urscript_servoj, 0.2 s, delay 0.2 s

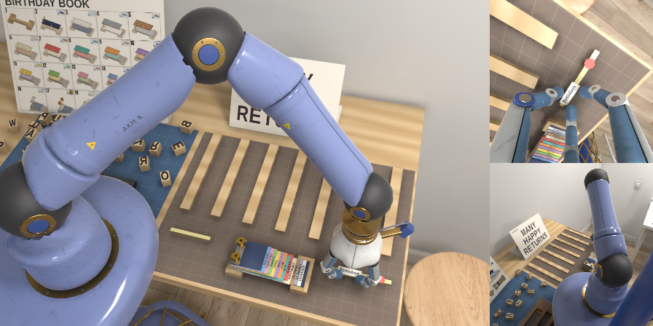R joints 28 55 -32 97 41 41 80, 370 -378 27, 0 0 -100, -94 -33 0, 29, tips 0 -22 146, 20 11 146, -19 11 147. Torso joints 579. Base. Camera -47 -514 896, 46 42 -78, 60 -80 -7
servoj([0.4839, 0.9623, -0.5542, 1.6849, 0.7185, 0.7155, 1.3962])
rq_move(203)
set_thumb([0.000, -0.022, 0.146])
set_index([0.020, 0.011, 0.146])
set_middle([-0.019, 0.011, 0.147])
set_torso([0.579])
set_base([0.000, 0.000, 0.0000])

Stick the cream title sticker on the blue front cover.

servoj([0.4884, 0.9706, -0.5486, 1.6823, 0.7234, 0.7086, 1.3923])
set_middle([-0.020, 0.011, 0.147])
